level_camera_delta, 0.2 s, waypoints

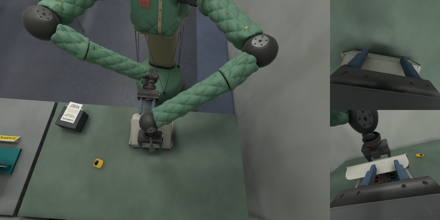R -78 779 327, -8 9 -99, -100 0 8, 50. L -55 855 166, -2 95 -31, -100 0 7, 90. Base. Camera 922, 2 92 40, 100 -2 0

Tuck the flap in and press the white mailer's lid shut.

R500500500500500499500 L501511501495500501500 B499500500
